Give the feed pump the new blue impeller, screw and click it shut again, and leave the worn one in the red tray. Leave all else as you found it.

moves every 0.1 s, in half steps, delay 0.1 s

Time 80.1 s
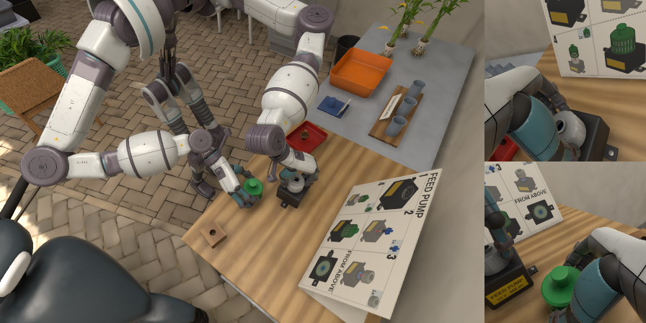C556 R504696356567574505508500400070t521513653i530602654m506604654e356645351 L542680354500600501401500515050t522478653i529408654m505409654e561602458

Rt500499500m500495500 L502498501497610501500t502464491e564462590
Rm500495500 L502498501497610501500
Rt500509500i500495500m500499500 L502498501499608502500e550478587
Rt501523498i500487499m500496499 L504498502498602504500e541480575
Rt502535495i500479497m500491498 L504498502496596503500e529472559
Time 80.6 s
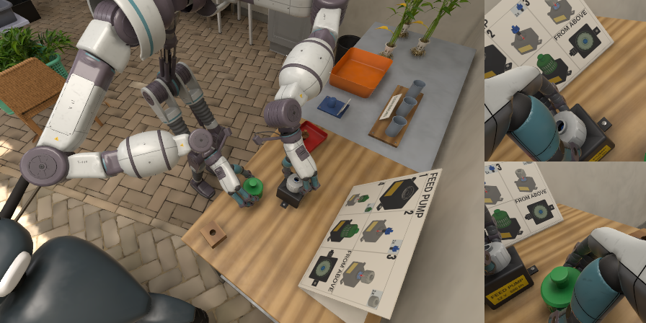C556 R504696356567574505508500400067t521514653i529601654m506602655e356645351 L542680355500600502458499591050t523479653i529408654m505409654e574594479

Rt503536494i500477497m500488498 L504498502496582503500e516464536
Rt503537493i500475496m500486497 L504498502499566502500
L504498500499556502500
L504498500499552502500t500464491i500523495e504498509
R502496501 L504498500498552504500
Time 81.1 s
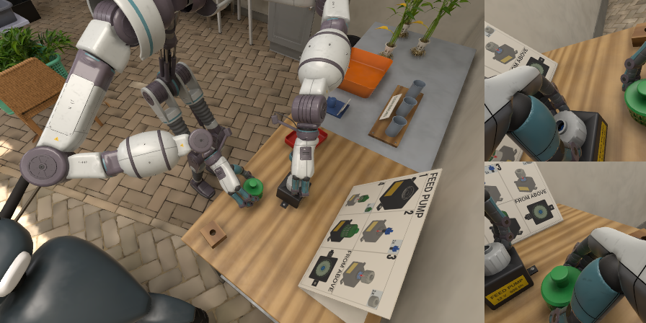C556 R504696356567574505507500400065t521515653i530601654m506601654e356645351 L541680355501600501510499599050t523478653i529408654m505409654e576589484

R502490501 L504498500499552502500
R500484500 L504498500499552502500e501572507
R500482500e502486492 L504498500499552502500t499464491m502512497e495596504
R500478500 L504498500499554502500e487594495
R500466500 L504498500499564502500
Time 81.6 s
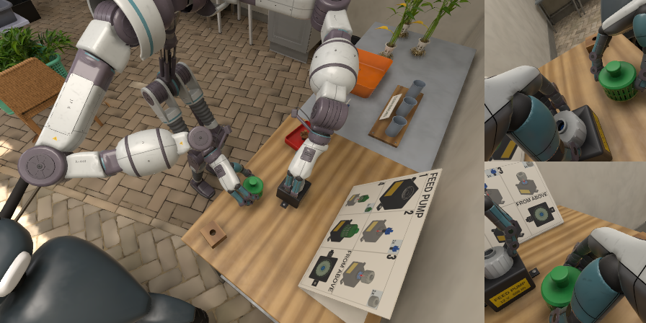C556 R504691356567574505507500400065t521515653i530601654m506601654e356643349 L542680356501600500556499583050t523478653i530407655m506408655e575607485

R500458500 L504500500500572500500
R500456500 L504500500500580500500
R500462500 L504500500502590501500e450512413
R500470500 L504500500502598501500
R501484498 L503500499503604499500e424486385
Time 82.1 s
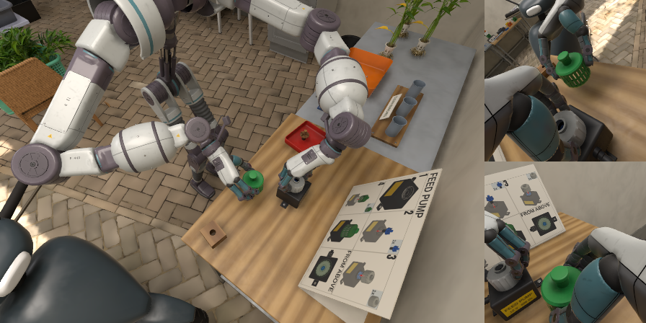C556 R504681356567574505507500400065t521515653i530601654m506601654e356639347 L542680356500600499599500511050t523477653i530407655m506408655e564615467

L503500499503594499500
R500500500 L502498501503556499500t496466491
L502498505503522499500t487467490i501526494
hold
Lt482467490
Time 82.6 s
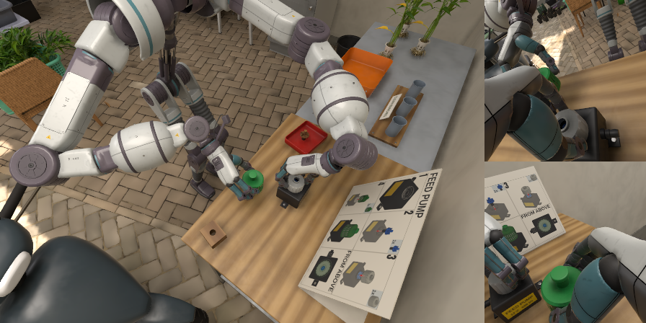C556 R504681356567574505507500400065t521515653i530601654m506601654e356639347 L542680355500600499598500479047t534475653i528406655m504410655e554613453

Lt481467490
Lt489470492i501524495m502510497
Lt493487498i501511499m501505499
Lt501500500i500499500m501500500
Lt500501500m500499500
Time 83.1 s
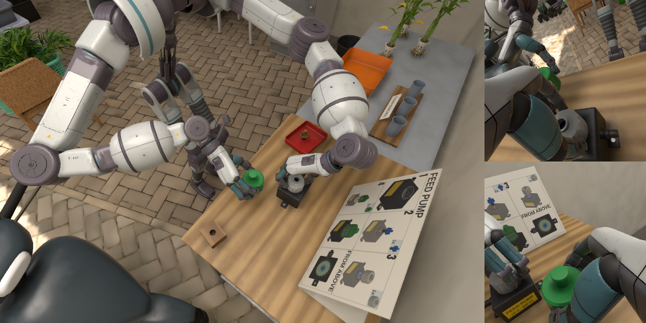C556 R504681356567574505507500400065t521515653i530601654m506601654e356638347 L542680355500600499598500479049t534476653i528405655m504410655e554613453

hold
L502498505t499501500i500500499m501500500
Lt500502500i500499500m501499500
L501488503t498506500i500495500m501495499
R500500500 L500476500t493508500i501492500m502491499
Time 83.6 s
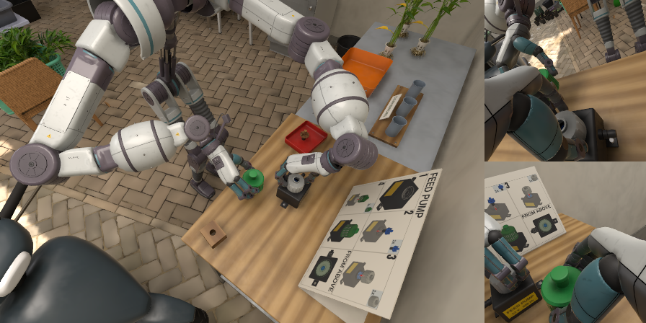C556 R504681356567574505507500400065t521515653i530601654m506601654e356639347 L543679356500600500597500477056t534479653i528402655m504405655e554612453

L503452504498498499500t491510500i502491500m502487498e515472510
L507434508497492501500t492510500i502490500m501489500e528464527
L517440519492482502500t494507500i501494500m500494500
L525472530487472502500i500498500
L531488535486468501500i500502500
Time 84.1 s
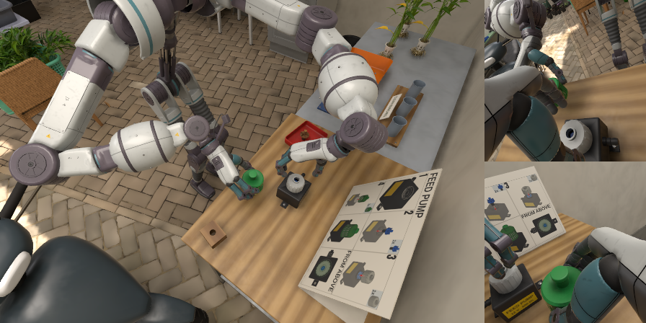C556 R504681356567574505508500400065t521515653i530601654m506601654e356638347 L546666359501600494599498488081t523492654i530390655m506391654e564607464

L532492538485466503500
R504488500 L530492537485466506500t499500500e552512600
R507472499 L528492536485466506500e544512598
R519444499 L529492534483466506500e537514598
R532420500 L531492535483466506500
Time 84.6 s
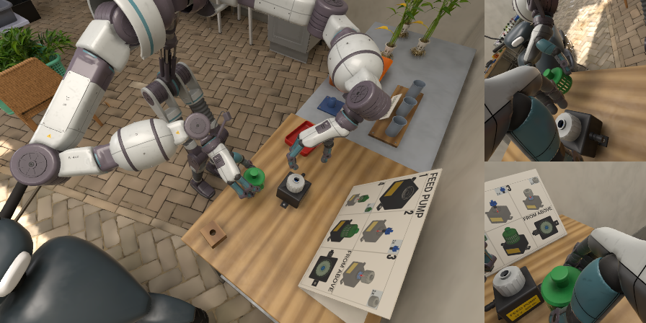C556 R507672356567574505507500400065t521515653i530601654m506601654e358638346 L554663369502598480597503523080t521492653i530392655m506391654e577609489

R557426500499496502500e564520483 L532494538484468507500
R584448496500492500500e586540486 L530496537484468509500
R604472493500488500500e598550492 L531494535484468509500
R610490495500486500500e599550498 L531492535484468509500
R599500495499486497500e585540503 L529490534483468511500
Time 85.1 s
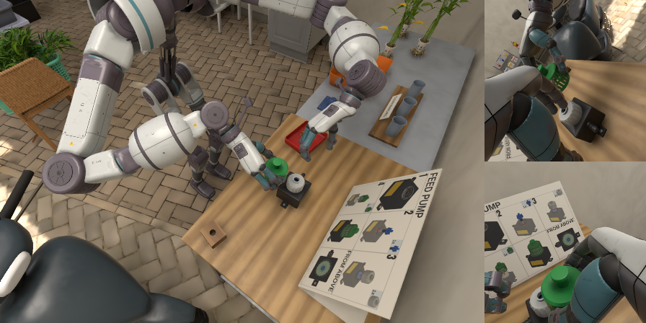C556 R532662355566574512517500401065t521515653i530601654m506601654e381647343 L562661378503594467585515550080t521492653i530392655m506391654e583614514

R580512496499490497500e565532506 L528494536484468512500
R551524498499494497500 L528490536484470512500
R523538499 L528492536484470512500
R504552497 L528496536483470514500
R498550499 L529492534482470513500e492514580
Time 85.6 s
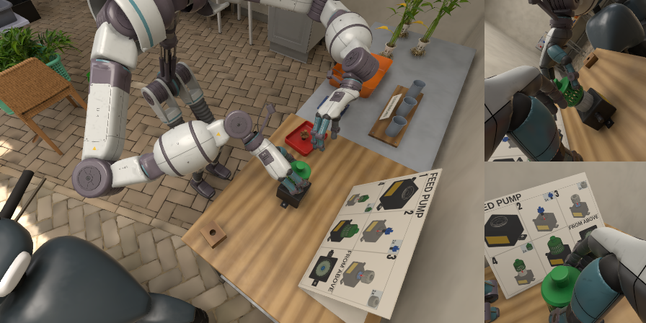C556 R541670355566574514521500402065t521515653i530601654m506601654e390654346 L569659386504589456568531567080t521492653i530392655m506391654e583619537

R500544500 L528494536483470514500e492510578
R500536500 L530494537482472515500e489512574
R500526500 L531496535482472515500
R500522500 L529494534484472516500
R500524500498500499500e495502504 L527494533483474518500
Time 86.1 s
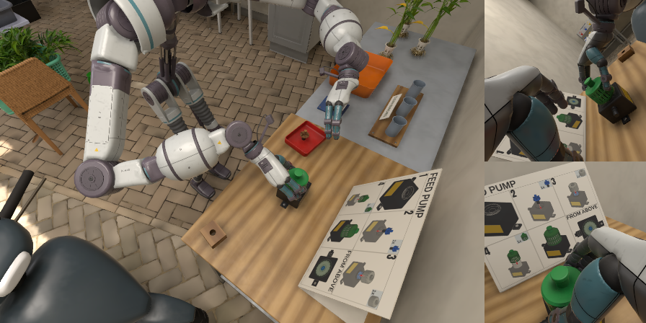C556 R541679355566574514521499402065t521515653i530601654m506601654e388658348 L577657395505582444542549576080t521492653i530392655m506391654e580621556

R502524501496500498500 L527496533484474516500
R504530500496500500500 L522496526486478513500
R504536500 L516500516491486509500
R506536501 L511502504495492504500
hold
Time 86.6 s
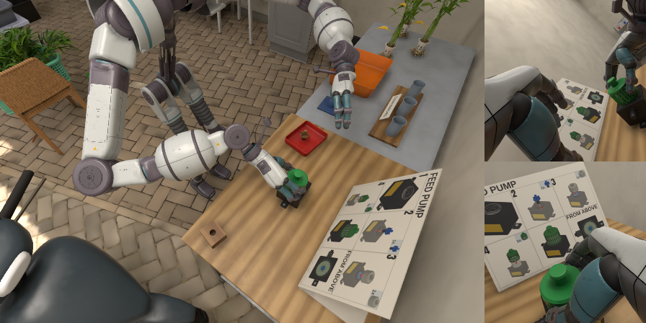C556 R540680355568572512522496402065t526515653i531601654m506600654e387658349 L582655401507577436523561576080t521492653i530392655m506391654e577622566

R509534500500502504500
hold
hold
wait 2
L508504493
L511504492
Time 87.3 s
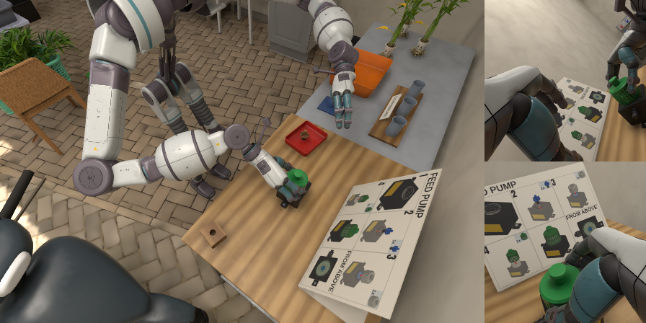C556 R540680355568572512521496402065t527515653i531601654m506600654e387658349 L582655401507577436523561576080t521492653i530392655m506391654e577622566

hold
hold
hold
R509522500503500504500
R506512501504500505500
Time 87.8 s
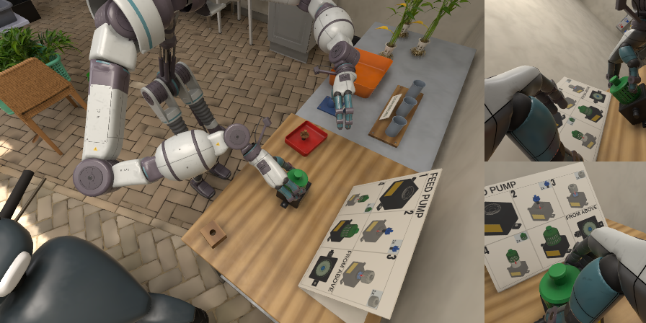C556 R540680355568573512521496402065t527515653i530601654m506600654e387658349 L582655400507577436523561576080t521492653i530392655m506391654e577622566

R506502501504500505500
R504494500505500503500 L504502497
R504494502
R502496501
Rt503537492m501488498
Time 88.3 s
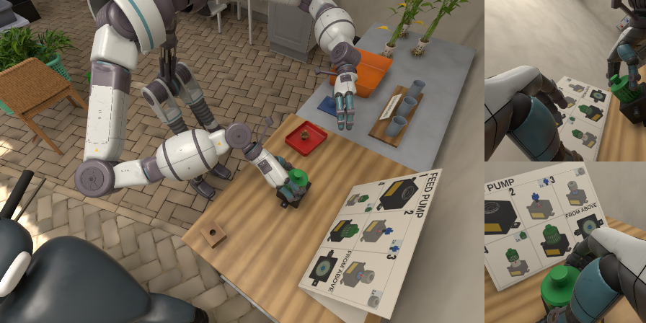C556 R541679355567573514521499402065t523515653i529601654m505600654e388658348 L583655400507577436523561576080t521492653i530392655m506391654e577622566

hold
Rt502528496i500482498m501491499
R502500501t501510500i500494500m500497500
R502502501t500499500i500501500m499500500
R500504500m500501500
Ri500501500
Rt501500500m501501500
Rt500498500i500503500m500503500
Rt500493500i500507500m500507500
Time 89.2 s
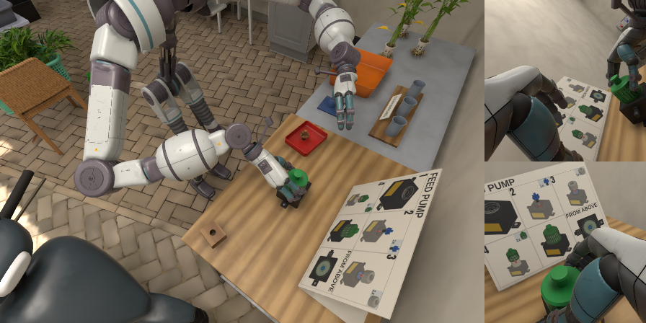C556 R541679355567573514521499402070t523512653i529603654m505603654e388658348 L583656400507577436523561576080t521492653i530392655m506391654e577622565

R500500500t499490500i500510500m500510500
R492490498t499491500i501510500m500511500
R480478496t499492500i501509500m500510500e483476486
R467468493t499492500i500509500m500510500
R458456493t500493500i500508500m501508500
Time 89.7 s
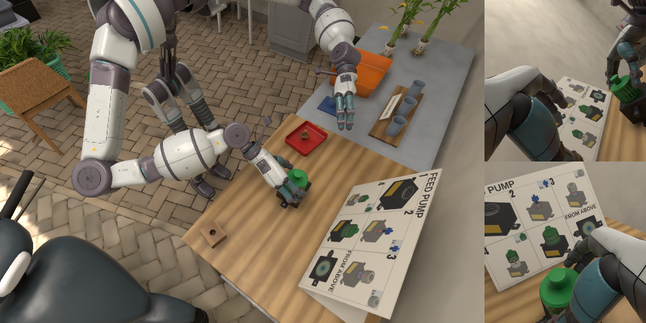C556 R538676354567573514521499402097t521500653i530617655m505617654e384654346 L583656400507577436523561576080t521492653i530392655m506391654e577622566

R448444490i500503500m501504500
R441436488m500501500
R437432486m500499500e439424478
R439434487e440418481
R453450490
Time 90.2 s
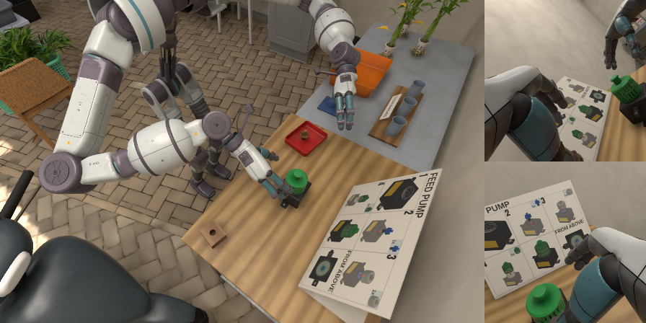C556 R522658351567573514521499402108t522494653i530622655m506623654e369637341 L583656400507577436523561576080t521492653i530392655m506391654e577622565

R471468495
R488488498
hold
R501500498
hold
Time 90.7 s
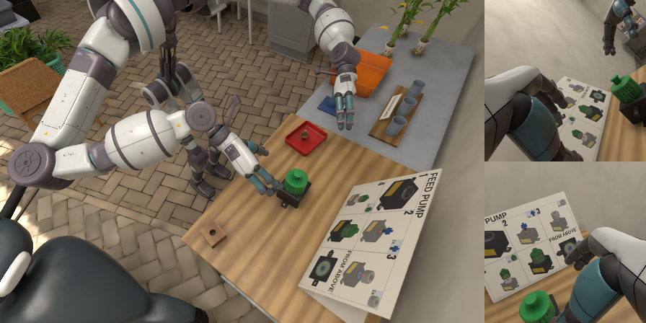C556 R518654350567573514521499402108t522494653i530622655m506622654e365631340 L583656400507577436523561576080t521492653i530392655m506391654e577622565

hold
hold
hold
hold
hold
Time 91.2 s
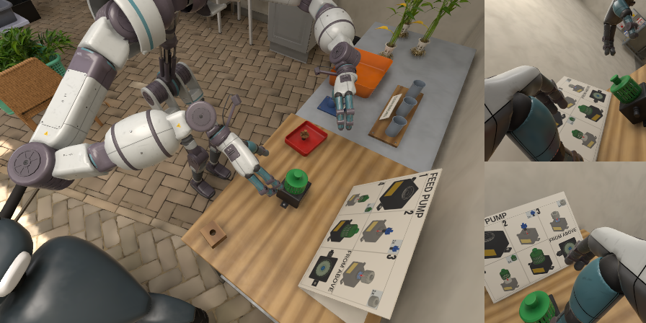C556 R518654350567573514521499402108t522494653i530622655m506622654e365631340 L583656400507577436523561576080t521492653i530392655m506391654e577622565

hold
hold
hold
hold
hold
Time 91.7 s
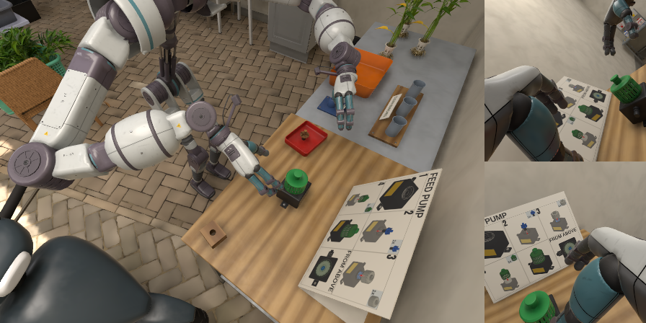C556 R518654350567573514521499402108t522494653i530622655m506622654e365631340 L583656400507577436523561576080t521492653i530392655m506391654e577622565

done
